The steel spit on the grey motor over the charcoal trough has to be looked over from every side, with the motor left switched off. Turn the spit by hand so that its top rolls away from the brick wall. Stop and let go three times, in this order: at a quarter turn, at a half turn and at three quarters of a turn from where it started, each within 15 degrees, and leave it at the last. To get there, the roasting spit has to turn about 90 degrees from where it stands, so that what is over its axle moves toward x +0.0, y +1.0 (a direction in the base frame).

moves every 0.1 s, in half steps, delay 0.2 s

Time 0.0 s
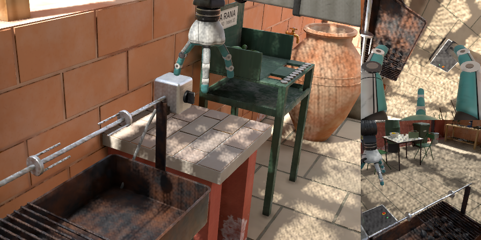C525 R518597533500600500585500448142t500418647i571541647m429541647e536536515

hold
R497500498502492501500t500504500i497498500m503498500
R490500493503480502500t500507500i494497500m506497500
R480500486506464502500t500510500i492495500m508495500
R473500483510450502500t500510500i491495500m509495500
R468498480512438504500t500509500i491495500m509495500
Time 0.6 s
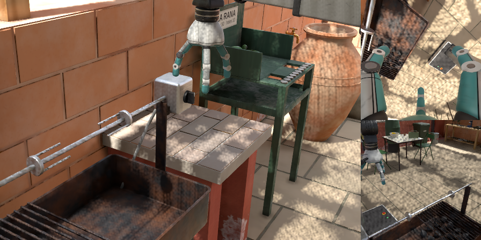C525 R516597532499600503592502460133t500425647i565537647m435537647e535536513

R464498475513430502500t500507500i491495500m509495500
R461496475516426501500t500505500i491495500m509495500
R461496473516424501500t500505500i492495500m508495500
R463494472517424500500t500506500i497498500m503498500
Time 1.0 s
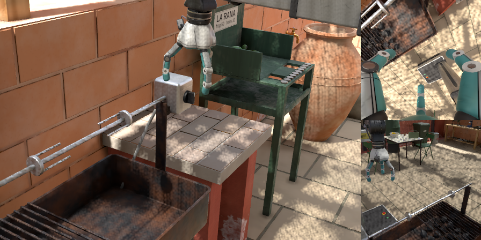C525 R508597528494599511599505509110t500435647i554531647m446531647e531536504

R462494471518424498500t500507500i497498500m503498500
R462492471521426498500t500504501i490494500m510494500
R460492470521426498500t500497500i499500500m501500500
R463492469522426496500t500499500i501500500m499500500
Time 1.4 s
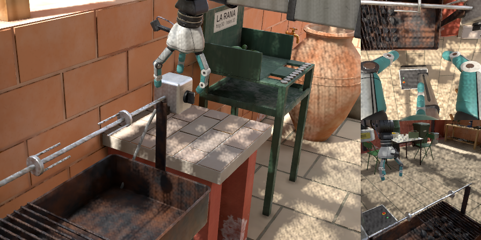C525 R500596522487597519580499560096t500443647i548528647m452528647e528536495

R464492468523426494500t500501499i501500499m499500499
R464492468525426493500t500504499i502501499m498501499
R464490465526426491500
R464488465527428489500
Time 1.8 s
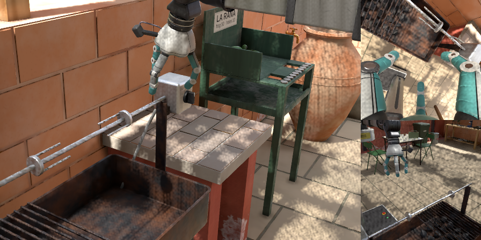C525 R491594515479594526537483591094t500443647i547527646m453527646e526536485

R465488463528428491500
R465486463528428491500
R466486462530428489500
R466486462532430488500
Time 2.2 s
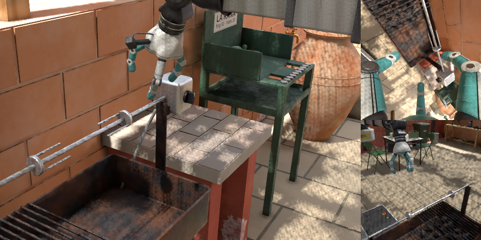C525 R484591508470590532485463592096t500444646i549528646m451528646e524536475

R467484460534432487500
R470484459535432485500
R468484458536432486500
R469484457538432487500
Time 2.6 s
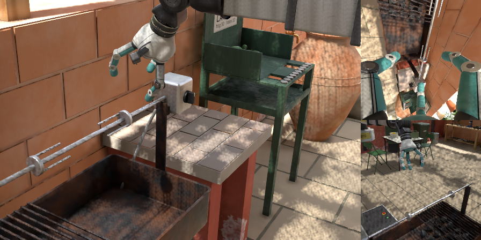C525 R476588499462585536441447561096t500444646i549528646m451528646e523536466

R470482455539434486500
R472482453539434486500
R472482453542436485500
R475482456541440487500
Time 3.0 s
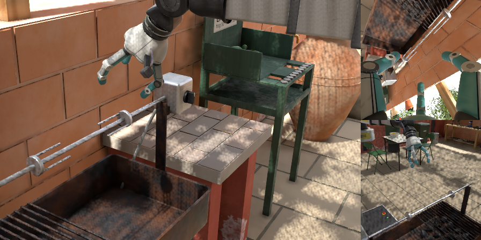C525 R470584490452579538417445509096t500444646i549528646m451528646e522536457

R475482458540446489500
R481484465533454491500
R486488471526464491500
R490492479519476494500
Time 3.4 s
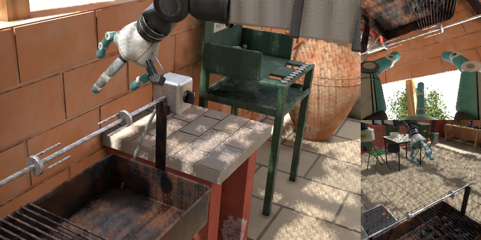C525 R464580481443573539418457462096t500444646i549528646m451528646e523536449

R493494485512484496500
R496496492508490499500
hold
hold
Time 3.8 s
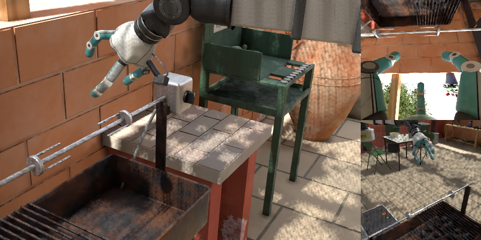C525 R463579478440570539423464447096t500444646i549528646m451528646e523536446

R500500500
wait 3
R500506500
R500516500e499514502
R500526500e499526502
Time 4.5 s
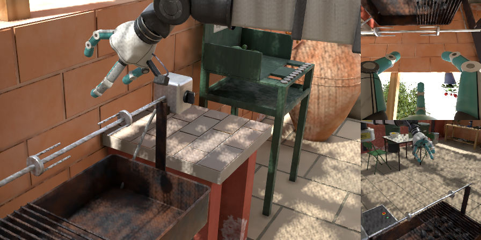C525 R462579478440570539423465446096t500444646i549528646m451528646e523536446

R500536500e499536502
R500546500e499542502
R500554500e496546502
R500558500e495546504
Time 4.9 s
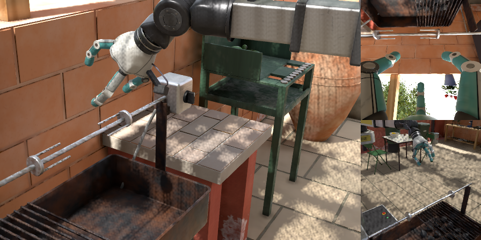C525 R462587478440570539423465446096t500444646i549528646m451528646e523543446

R500556500e495546504
R500556500e496546502
R500554500e499546502
R500552500e499546502
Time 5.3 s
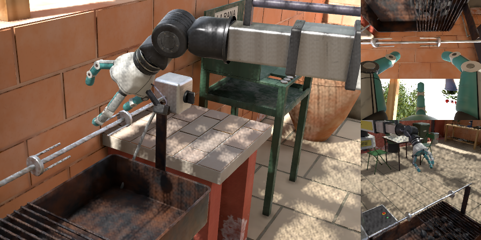C525 R463597478442572538423465447096t500444646i549528646m451528646e523553447

R500552500e500546500
R500554500e499546502
R500554500e499546502
R500552500e500546500
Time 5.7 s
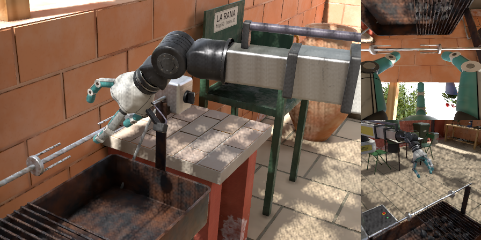C525 R462607478442572538423465447096t500444646i549528646m451528646e522563447

R501550498e500546500
R501552498e500546500
R500554500e499546502
R500552500e499546502
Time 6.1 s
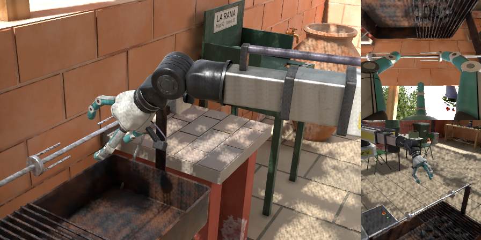C525 R463617478441571538423465447096t500444646i549528646m451528646e523573447

R500552500e499546502
R500552500e499546502
R500552500e499546502
R500546500e503546500
